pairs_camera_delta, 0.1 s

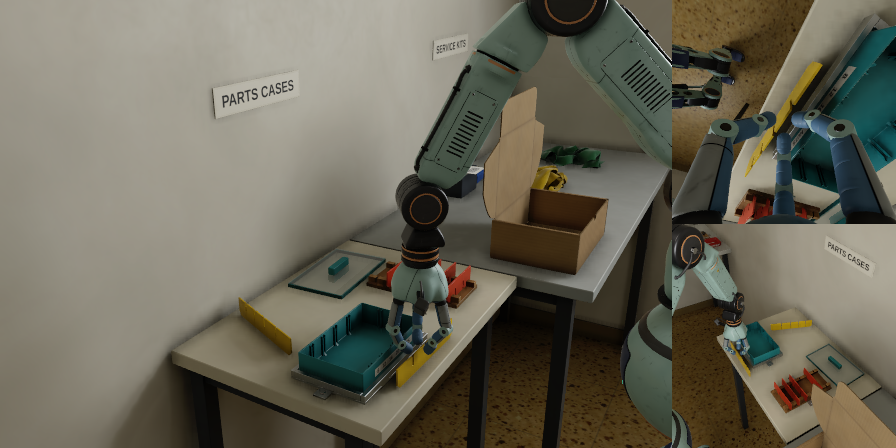R 138 200 1090, 2 94 35, -82 -18 54, 22, tips 0 -19 146, 16 10 147, -16 10 147. Base. Camera 626, -3 -93 -35

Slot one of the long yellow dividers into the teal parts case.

position x=+0 y=+9 z=+4 rotation rx=+0.0 ry=+0.0 rz=+0.1 grip=-1 thumb thumb_x=+0 thumb_y=+0 thumb_z=+0 index index_x=+1 index_y=+0 index_z=+0 middle middle_x=-1 middle_y=+0 middle_z=+0
